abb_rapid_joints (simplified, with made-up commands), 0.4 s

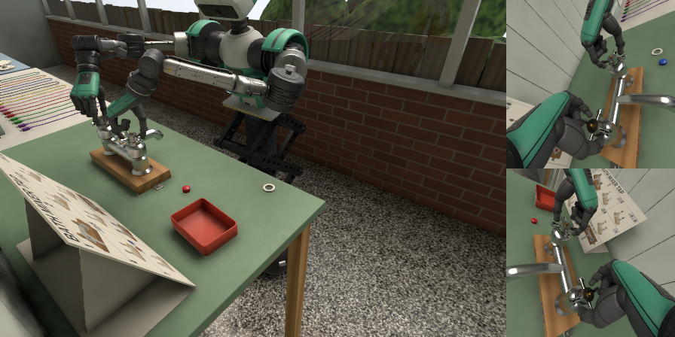R joints 105 39 -79 85 91 -67 2, 617 -92 999, 0 -1 -100, 71 70 -1, 27, tips 15 18 124, 15 76 125, 6 43 74, -10 40 66, -21 39 60. L joints 99 37 -71 83 89 -71 -4, 618 89 1000, 0 0 -100, -67 75 0, 27, tips 15 -17 124, 15 -76 126, 6 -44 74, -10 -40 66, -21 -39 59. Torso joints 185. Base. Camera 943 839 1380, -61 -56 -56, -66 75 -4
T_ROB_R: MoveAbsJ [105.2,39.2,-79.0,84.7,90.6,-66.9,1.7], v10, fine, tool0;
T_ROB_R: g_MoveTo 26.8;
T_ROB_R: Set_thumb [14.7,17.7,124.3];
T_ROB_R: Set_index [15.0,75.8,125.2];
T_ROB_R: Set_middle [6.3,43.3,74.3];
T_ROB_R: Set_ring [-10.2,40.3,66.2];
T_ROB_R: Set_little [-21.3,39.0,59.7];
T_ROB_L: MoveAbsJ [99.4,37.5,-70.8,83.0,88.6,-70.5,-3.7], v10, fine, tool0;
T_ROB_L: g_MoveTo 27.4;
T_ROB_L: Set_thumb [14.9,-17.4,124.4];
T_ROB_L: Set_index [15.0,-75.9,125.5];
T_ROB_L: Set_middle [5.8,-43.8,74.2];
T_ROB_L: Set_ring [-10.0,-40.1,66.1];
T_ROB_L: Set_little [-21.4,-39.4,59.2];
Set_torso [184.7];
Set_base [0.0,0.0,0.0];

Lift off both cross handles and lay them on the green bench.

T_ROB_R: g_MoveTo 15.7;
T_ROB_R: Set_thumb [14.8,24.5,124.4];
T_ROB_R: Set_index [15.1,67.3,125.3];
T_ROB_R: Set_middle [6.3,43.3,73.5];
T_ROB_R: Set_ring [-10.2,40.4,66.2];
T_ROB_R: Set_little [-21.0,38.9,59.8];
T_ROB_L: g_MoveTo 16.6;
T_ROB_L: Set_thumb [15.0,-24.9,124.4];
T_ROB_L: Set_index [15.2,-66.5,125.6];
T_ROB_L: Set_middle [5.7,-44.0,74.3];
T_ROB_L: Set_ring [-10.0,-40.2,66.1];
T_ROB_L: Set_little [-20.9,-39.4,59.8];
